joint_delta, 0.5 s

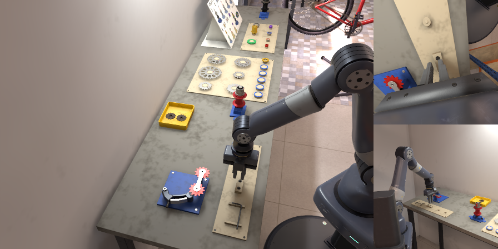R joints 40 32 97 0 51 -83, 375 -264 58, 0 -1 -100, -69 72 -1, 16. Torso joints 512. Base. Camera 838 255 929, -34 -66 -67, -87 49 -4

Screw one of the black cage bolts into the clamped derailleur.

R505502518499482496500 B500500500
